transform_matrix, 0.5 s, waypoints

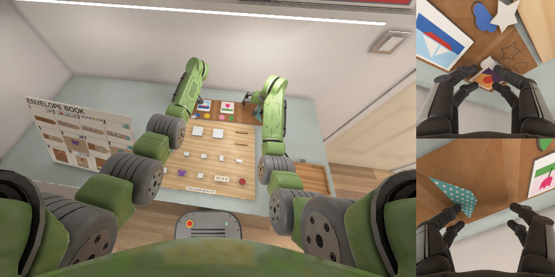R 678 -245 33, 45 2 -89, 40 89 22, 87, tips 18 -51 146, 18 51 146, -18 51 146, -18 -51 147. L 707 110 30, 20 27 -94, -59 80 10, 27, tips 19 21 147, 18 -22 146, -18 -21 146, -18 21 147. Base. Head 0 60. Camera 101 0 691, 50 0 -87, 0 -100 0
right matrix: -0.799 0.403 0.447 0.678 0.460 0.888 0.022 -0.245 -0.388 0.224 -0.894 0.033; gripper: 0.087; thumb: 0.018 -0.051 0.146; index: 0.018 0.051 0.146; middle: -0.018 0.051 0.146; ring: -0.018 -0.051 0.147
left matrix: -0.781 -0.592 0.200 0.707 -0.538 0.800 0.266 0.110 -0.317 0.100 -0.943 0.030; gripper: 0.027; thumb: 0.019 0.021 0.147; index: 0.018 -0.022 0.146; middle: -0.018 -0.021 0.146; ring: -0.018 0.021 0.147
base: 0.000 0.000 0.000
head: -0.001 1.050

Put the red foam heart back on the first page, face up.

right matrix: -0.799 0.400 0.449 0.678 0.460 0.887 0.029 -0.244 -0.387 0.230 -0.893 0.030; gripper: 0.088; thumb: 0.019 -0.053 0.146; index: 0.018 0.052 0.146
left matrix: -0.893 -0.389 0.226 0.692 -0.361 0.920 0.155 0.103 -0.268 0.057 -0.962 0.049; thumb: 0.019 0.022 0.146; middle: -0.018 -0.022 0.146; ring: -0.018 0.022 0.146
head: -0.001 1.048
